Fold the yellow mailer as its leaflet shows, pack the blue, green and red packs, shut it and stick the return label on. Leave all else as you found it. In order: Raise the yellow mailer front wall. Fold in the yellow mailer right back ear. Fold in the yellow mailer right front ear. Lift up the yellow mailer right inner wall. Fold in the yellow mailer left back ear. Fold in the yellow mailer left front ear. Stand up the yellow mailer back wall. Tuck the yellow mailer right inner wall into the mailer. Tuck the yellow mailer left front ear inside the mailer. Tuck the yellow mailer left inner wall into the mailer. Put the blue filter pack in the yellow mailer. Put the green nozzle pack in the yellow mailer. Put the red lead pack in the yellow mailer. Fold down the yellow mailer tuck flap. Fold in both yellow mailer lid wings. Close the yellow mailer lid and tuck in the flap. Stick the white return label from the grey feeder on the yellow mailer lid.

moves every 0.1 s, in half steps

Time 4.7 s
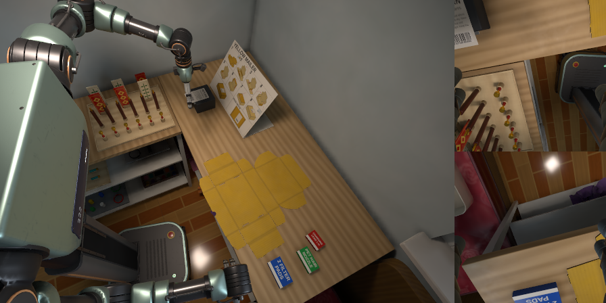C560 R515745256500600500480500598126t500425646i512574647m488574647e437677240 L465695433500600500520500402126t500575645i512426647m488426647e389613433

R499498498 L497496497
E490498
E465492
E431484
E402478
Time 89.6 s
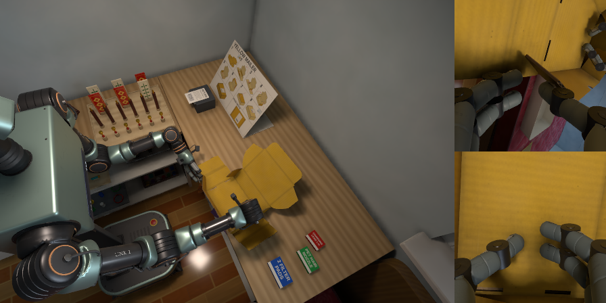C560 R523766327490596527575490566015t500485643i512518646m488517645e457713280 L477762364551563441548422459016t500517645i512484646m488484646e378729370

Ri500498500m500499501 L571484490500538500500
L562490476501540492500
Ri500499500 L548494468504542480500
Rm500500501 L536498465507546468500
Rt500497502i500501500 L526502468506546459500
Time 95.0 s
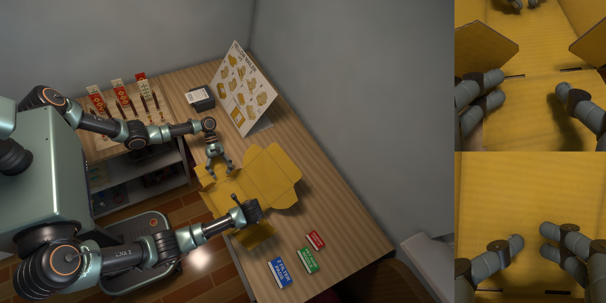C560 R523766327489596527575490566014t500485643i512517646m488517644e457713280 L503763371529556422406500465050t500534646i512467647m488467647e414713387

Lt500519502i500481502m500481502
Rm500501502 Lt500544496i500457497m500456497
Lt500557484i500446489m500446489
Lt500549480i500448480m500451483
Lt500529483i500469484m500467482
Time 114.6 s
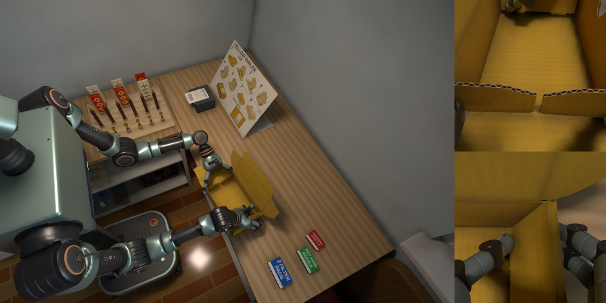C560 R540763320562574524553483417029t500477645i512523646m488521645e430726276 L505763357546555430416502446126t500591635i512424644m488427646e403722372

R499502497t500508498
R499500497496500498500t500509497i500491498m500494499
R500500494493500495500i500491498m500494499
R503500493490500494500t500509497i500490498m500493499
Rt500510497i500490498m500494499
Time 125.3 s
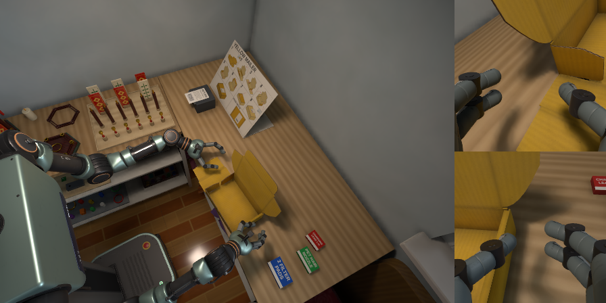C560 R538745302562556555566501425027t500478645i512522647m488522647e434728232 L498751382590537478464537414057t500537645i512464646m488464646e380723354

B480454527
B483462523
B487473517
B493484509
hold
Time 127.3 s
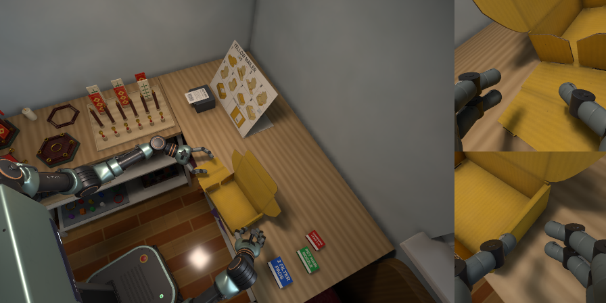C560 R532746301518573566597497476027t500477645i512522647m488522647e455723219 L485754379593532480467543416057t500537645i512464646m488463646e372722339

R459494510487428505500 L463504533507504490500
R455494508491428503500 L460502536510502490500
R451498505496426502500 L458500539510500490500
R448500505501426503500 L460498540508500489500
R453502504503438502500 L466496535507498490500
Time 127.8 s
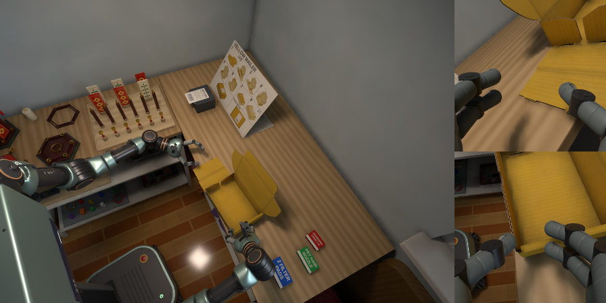C560 R518745303473576559591500541027t500477645i512522647m488522647e467716226 L475755390595524481471553420057t500537645i512464646m488463646e366720346

R463502504503454502500 L475496526507498493500
R478502500502476501500 L486496512
L495496504501500498500
L499496497
hold
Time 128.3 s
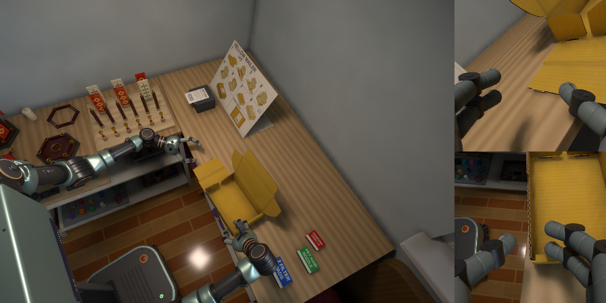C560 R515746304464575555584500555027t500477645i512522647m488522647e469714229 L473754393596522482473555421057t500537645i512463646m488463646e364719348

hold
hold
hold
L499498497
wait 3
R489516509
R479534520
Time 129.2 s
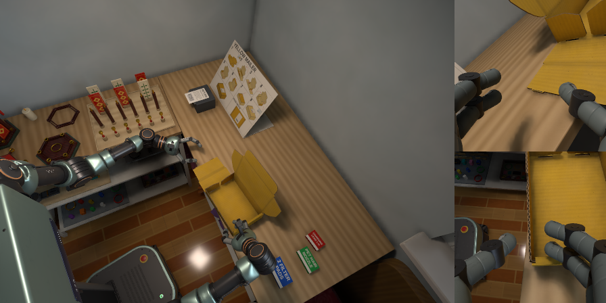C560 R513749305464575555584500555027t500477645i512522647m488522647e468714230 L473754393596522482473555421057t500537645i512463646m488463646e364719347

R473542528
R478538531t500502501i500497500m500498500
R480538532t500503499i500496499m500496499
R482538529t500502501i500496500m500496500
R482538529t500504499i500497499m500496499
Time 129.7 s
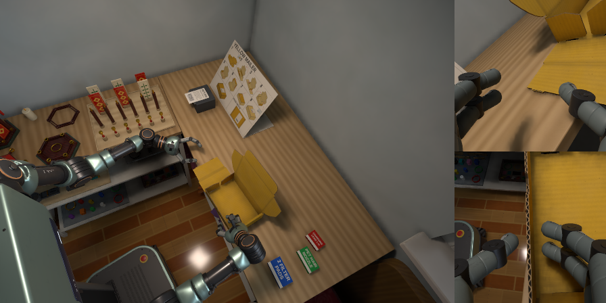C560 R508760314464575555584500555022t500480645i512519647m488519647e463715236 L473754393596522482473555421057t500537645i512463646m488463646e364719347

R482536526t500508498i500494498m500494498
R487520515t500501500i500499500m500499500
Ri500501501m500501501
hold
Rt500503500i500497500m500497500
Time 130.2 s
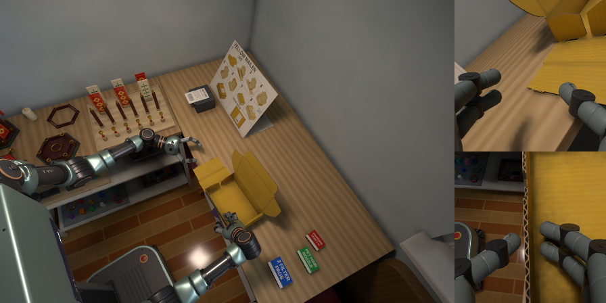C560 R506764317464575555584500555018t500482645i512517647m488517647e462715238 L473754393596522482473555421057t500537645i512463646m488463646e364719347

Rt500504500i500495500m500495500
Rt500504500i500495500m500495500
Rt500504500i500495500m500495500
Rt500504500i500495500m500495500 L499496497
Rt500504500i500495500m500495500
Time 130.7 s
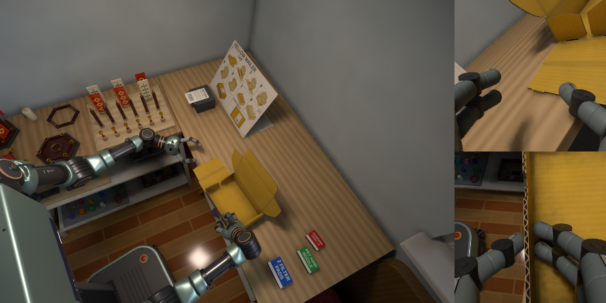C560 R506764317464575555584500555005t500488645i512510647m488510647e462715238 L473754393596522482473555421057t500537645i512463646m488463646e364719347

Rt500504500i500495500m500495500
Rt500504501i500495500m500494500
Rt500500501i500498499m500499499
Rt500507496i500494497m500494496
Rt500515491i500489494m500488493
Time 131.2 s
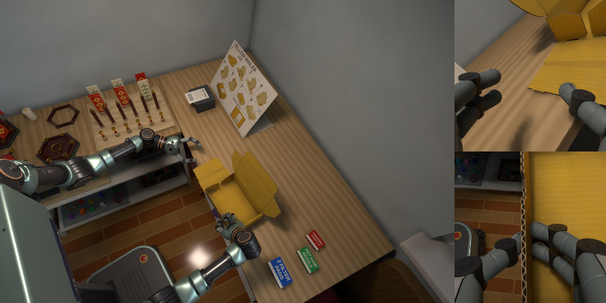C560 R506764317464575555584500555000t500491645i512507646m488507646e462715238 L473754393596522482473555421057t500537645i512463646m488463646e364719347

Rt500520488i500485492m500484492
hold
R499498502500502500500
R495498514500506500500t500518490
R492498526500508500500
R488498538500512500500
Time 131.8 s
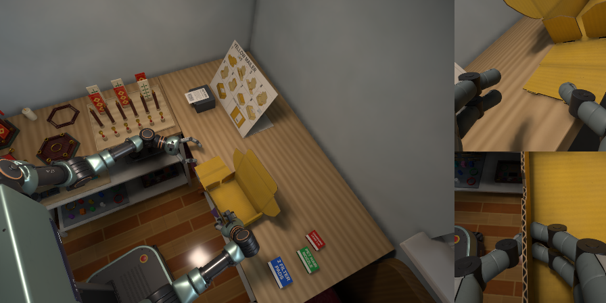C560 R506764319466575556585500552000t500492644i512506646m488507646e461715240 L473754393596522482473555421057t500537645i512463646m488463646e364719347

R488498545500514500500
R485498550500516500500
R484496547500516500500
R487498540500512500500
R488498531501510498500
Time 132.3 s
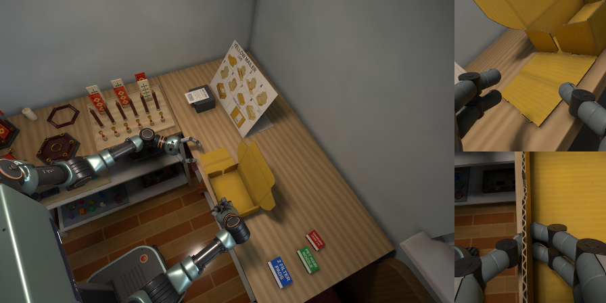C560 R502764332473575560591500540000t500492644i512506646m488506646e456714247 L473754393596522482473555421057t500537645i512463646m488463646e364719347

R493496517
R498498503500502500500
hold
hold
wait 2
R499498494
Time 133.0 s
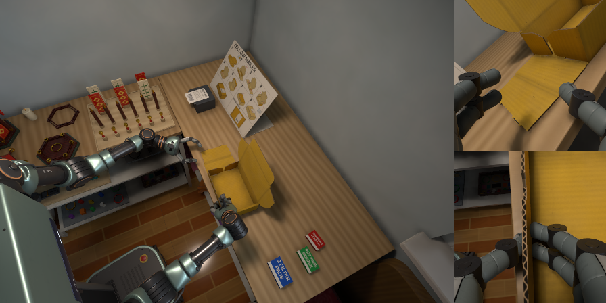C560 R502764335476575561593500537000t500492644i512506646m488506646e455713248 L473754393596522482473555421057t500537645i512463646m488463646e364719347

hold
hold
hold
L501496491487502505500t500492500i500508500m500508500
L504494483469502513500t500488500i500512500m500512500
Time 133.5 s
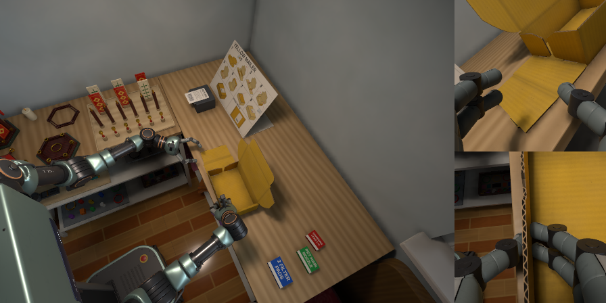C560 R502764335476575561593500537000t500492644i512506646m488507646e455714248 L473754392595523480471548418051t500534645i512466647m488466646e364719348

L508492479454502521500t500488500i500512500m500512500
L508494474443500529500t500488500i500512500m500512500
L505496475442498535500t500489500i500511500m500511500
L502496477439496538500t500495499i500504499m500504499
L499496480441492542500t500498500i500502500m500502500
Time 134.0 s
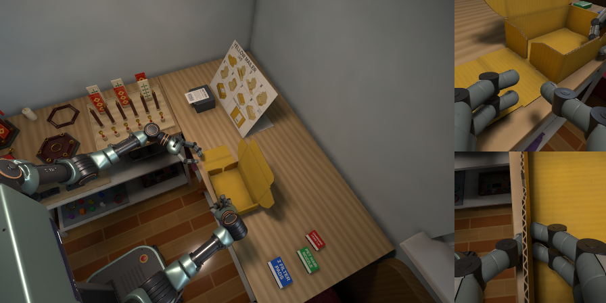C560 R502764335476575561593500537000t500492644i512506646m488507646e455714248 L474754386588535467466498406021t500519645i512481646m488481646e368718349

L497498483444488546500t500497499i500503499m500502499
L495500487445484547500t500489497i500509498m500508498
L492500490451480546500t500499500i500501500m500500501
L490500493451476549500t500494498i500505499m500505499
L489500495453472550500t500504502i500498501m500499501
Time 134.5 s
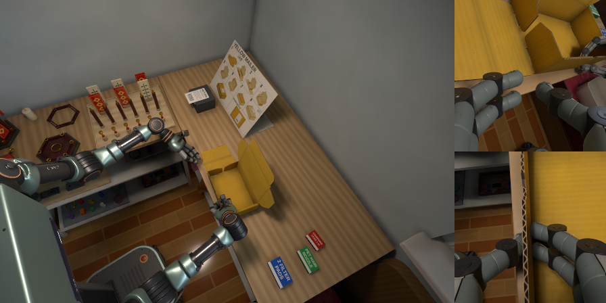C560 R502764335476575561593500537000t500492644i512506646m488507646e455714248 L472755383573554458499440420011t500513644i512486645m488485646e373715351

L488498499457470551500i500499501m500500501
L487498501462466551500t500504502
L485496504465464551500
L482498505466462549500
L484496506474466541500
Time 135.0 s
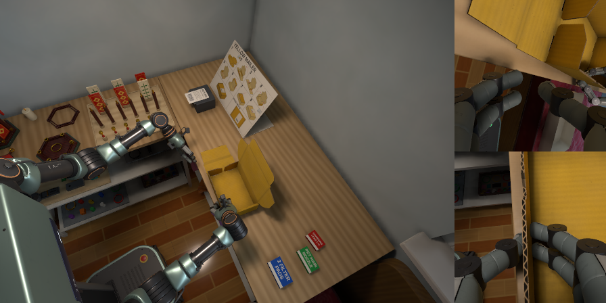C560 R502764335476575561593500537000t500492644i512506646m488507646e455714248 L468756385557571458552430452015t500517645i512484646m488484647e377713353

L488498504481474531500
R499508497 L494496501490484518500
R499518497 L502500497
R499518494 L520524485
L545546478
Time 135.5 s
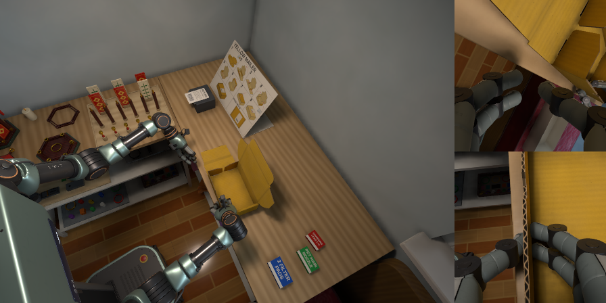C560 R502765335476575562593499537000t500492644i512506645m488506646e456713248 L470759383553574459564433462015t500517645i512484646m488484647e380712353

L561536489507502500500
Rt500519490i500487494m500486494 L567512505516504501500
L568498511527504504500
L568496504535506505500
L568496486543508505500
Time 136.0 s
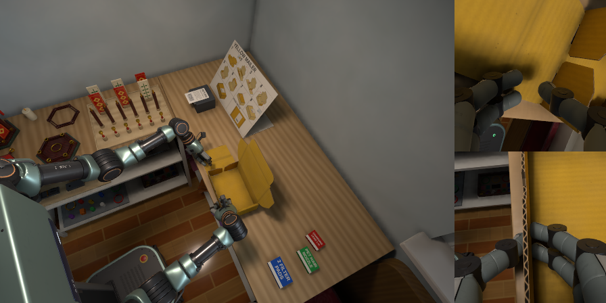C560 R502765335476575562593499537000t500492644i512506645m488506645e456713248 L488762384550583474563445445015t500517645i512484646m488484647e397706349

L562498470543512505500
L550494459539522510500
L539488451536534515500
L524486451530544521500
L510488454524552524500
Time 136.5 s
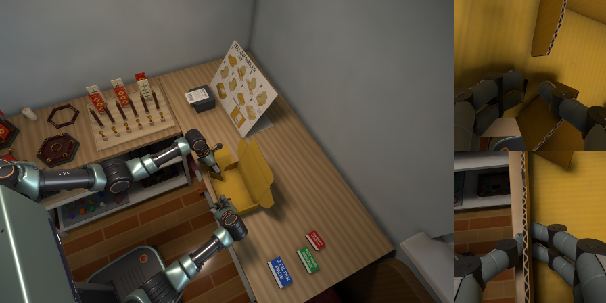C560 R502765335476575562593499537000t500492644i512506645m488506645e456713248 L498761374537592490550471418015t500517645i512484646m488484647e409704337

L502490455522558525500
L492492458517558524500t500501500
L486494461513560526500
L481498467509556526500
L487498481504534515500
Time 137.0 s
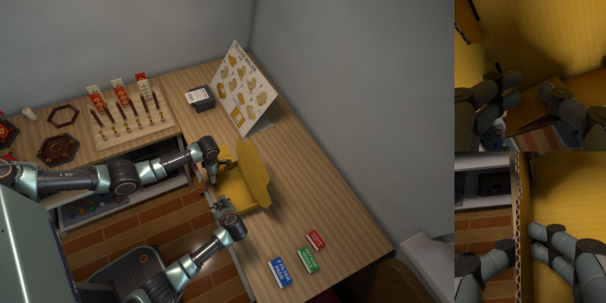C560 R502765335476575562593499537000t500491645i512504645m488506645e455713248 L495759363508599493500493400014t500515645i512484646m488484647e419696333

hold
Lt500504501
hold
Lt500505501
hold
Lt500506502
hold
Lt500506502
Lt500506502
hold
Lt500506502
hold
Lt500506501
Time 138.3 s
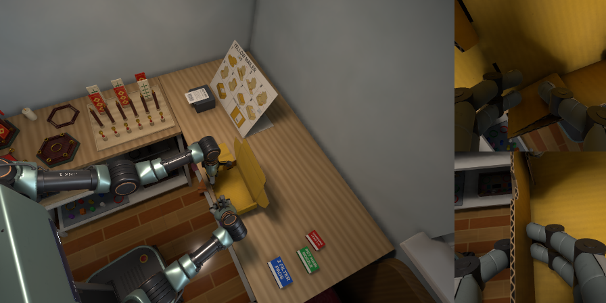C560 R501765335476575562593499537000t500490645i512503645m488506645e455714248 L494759363507600493497493400015t500516646i512484646m488484647e419695332

L496504495
Lt500507501
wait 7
L498498496498496499500t500507502
L505478506496478492500
L512454518493460483500
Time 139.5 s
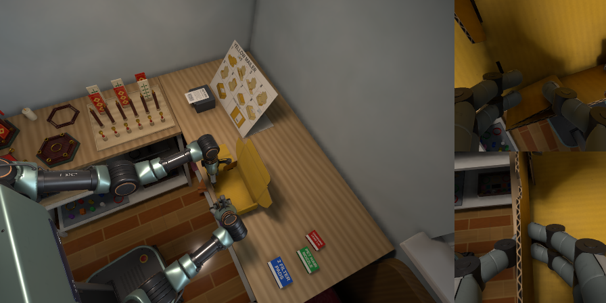C560 R502765335476575562593499537000t500491644i512505645m488506645e455714248 L496755364511599492508491401020t500522647i512484646m488484647e418696332

Rt500519490i500487494m500486494 L510434521493462483500t500503501
L506428516496474488500t500498500
L505452506499486494500t500495499
Lt500494498
hold
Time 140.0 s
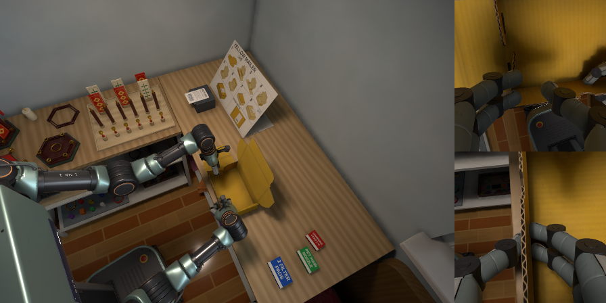C560 R502765335476575562593499537000t500491644i512505645m488506645e456713248 L497744366520598492524487404017t500518646i512484646m488484647e416698333

hold
hold
hold
Ri500485492 L499500502
L501502503
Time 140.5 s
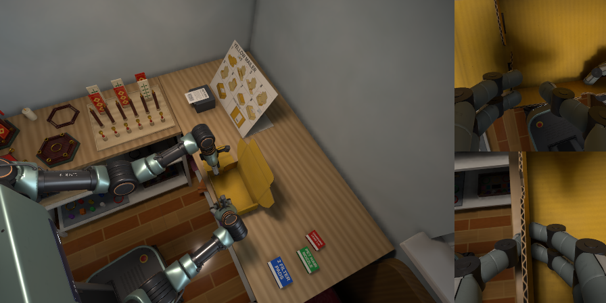C560 R502765335476575562593499537000t500491644i512505645m488506645e456713248 L497744367520598492523487404016t500517645i512484646m488484647e416698333

hold
hold
hold
L489498512491492496500
L477498526480484491500
L463500540471476489500
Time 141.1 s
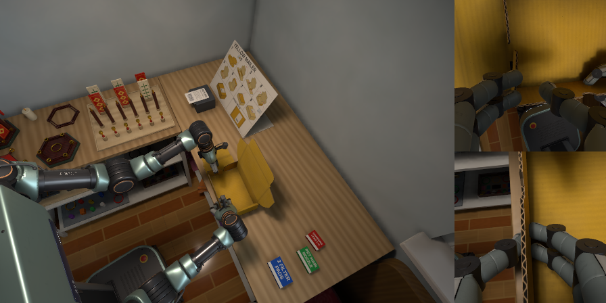C560 R502765335476575562593499537000t500491644i512505645m488505645e456713248 L495744369524596487529480406016t500517645i512484646m488484647e414699337

L453500543465472488500
L446502543465468488500
L443506540464468489500
L443514533464468492500
L441522529467468494500
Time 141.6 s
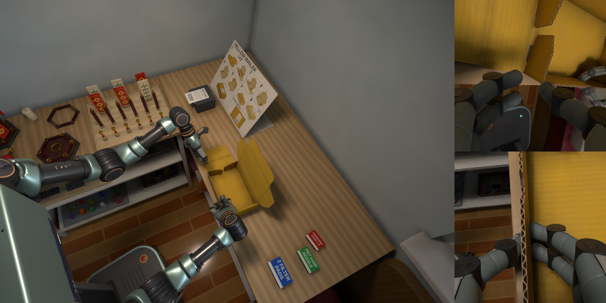C560 R502765335476575562593499537000t500491644i512505645m488505645e456713248 L481745380540585466549449430016t500517645i512484646m488484647e397706350

L441532522471466497500
L440540517471466499500
L452538510477472501500
L464534507483478503500
R498518496 L482520502
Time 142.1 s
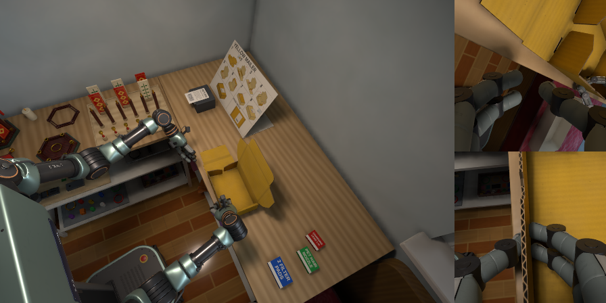C560 R502765335476575562593499537000t500491644i512505645m488505645e456713248 L467754384551576460565436459016t500517645i512484646m488484647e380712353

L499510497
L524526487500500500500
L544548479502500501500
L557538491507500500500
L564512510514502500500
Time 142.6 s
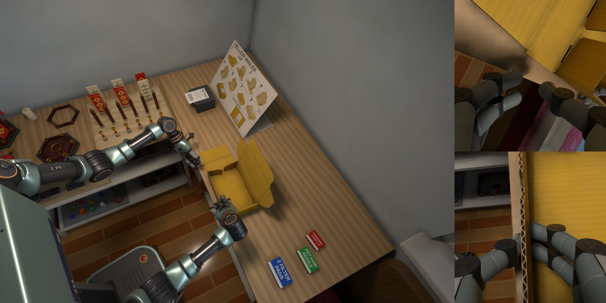C560 R502765335476575562593499537000t500491644i512505645m488505645e456713248 L473762382551577460566436460016t500517645i512484646m488484647e387711351

Rt500519490i500487494 L565500516526504501500
L568496508536506501500
L566498492540508501500
L566498475542510502500
L556496461540518506500
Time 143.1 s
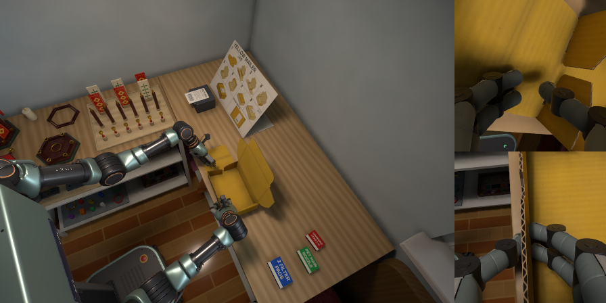C560 R502765335476575562593499537000t500491644i512505645m488505645e456713248 L490763383549585481563450440016t500517645i512484646m488484647e401707344

L542492454538530509500
L529490452530544516500
L516488453523552523500
L504488452517558524500
L493492454513560524500
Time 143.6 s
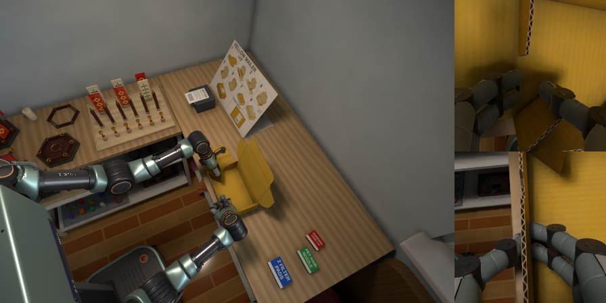C560 R502765335476575562593499537000t500491644i512505645m488505645e456713248 L498760370530595491534480408016t500517645i512484646m488484647e412702335

L484496460510560524500
L481496467508558523500
L487500481503536514500
Lt500501501
L495502497499502502500
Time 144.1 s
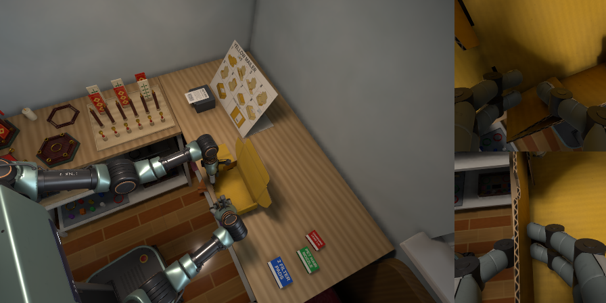C560 R502765335476575562593499537000t500490645i512504645m488505645e455713248 L495759363512599488499488401014t500515645i512484646m488484647e418696334

Lt500503501
hold
Lt500504501
Lt500505501
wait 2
Lt500505502
Lt500506502
hold
L497504498
hold
Lt500506501
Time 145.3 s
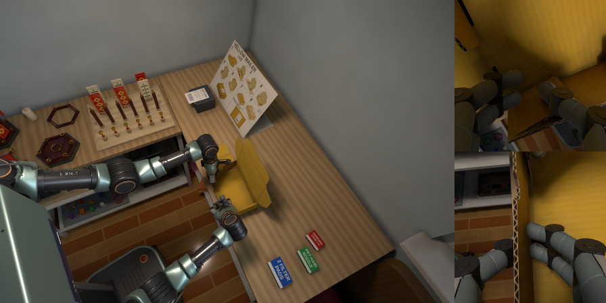C560 R502765335476575562593499537000t500490645i512503645m488505645e455713248 L495759363511599488498488401015t500516646i512484646m488484647e418696334

hold
hold
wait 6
L497500498498496499500
L504478508498478492500
L511450520496460485500
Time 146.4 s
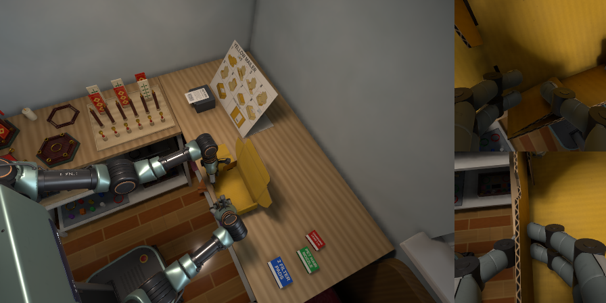C560 R502765335476575562593499537000t500490645i512504645m488505645e455713248 L495758364512599488501488401017t500519646i512484646m488484647e417697334

R498518496 L512432521496462485500t500502500
L507430515497474491500t500497499
L504456508498486496500t500496499
L503486502t500496499
L500498500
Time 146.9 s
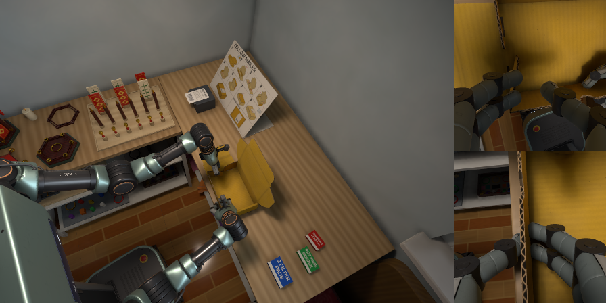C560 R502765335476575562593499537000t500491644i512504645m488505645e456713248 L498744367524597490524484404017t500519646i512484646m488484647e415699334

hold
hold
hold
hold
L493500510492494497500
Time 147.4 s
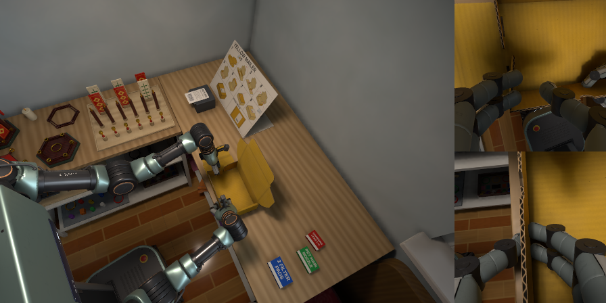C560 R502765335476575562593499537000t500491644i512504645m488505645e456713248 L498744367524597490524484404016t500518645i512484646m488484647e415699334

L484498520485488494500
L472498529479484492500
L464498534474478492500
L460500533472476491500
L460500533472476491500
